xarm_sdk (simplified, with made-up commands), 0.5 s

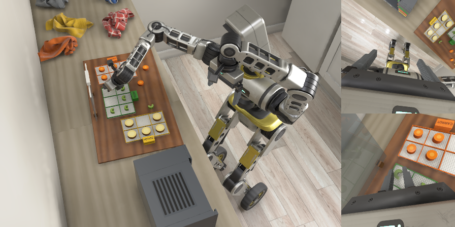R 467 -528 62, 15 -66 -74, -98 -22 -1, 24. L 330 87 429, 0 0 -100, 0 -100 0, 110. Base. Camera 997 606 1330, -40 -48 -78, -77 64 0
right.set_servo_cartesian([467.1, -527.6, 62.3, -179.4, -42.3, -77.7])
right.set_gripper_position(187)
left.set_servo_cartesian([329.9, 87.3, 429.4, -180.0, 0.0, 0.0])
left.set_gripper_position(850)
base.move(0.0, 0.0, 0.0)

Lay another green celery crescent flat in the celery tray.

right.set_servo_cartesian([467.8, -526.2, 48.2, -179.5, -42.3, -77.7])
right.set_gripper_position(153)
left.set_servo_cartesian([330.0, 87.6, 429.4, -180.0, 0.0, 0.0])
base.move(-0.2, 0.0, 0.0)
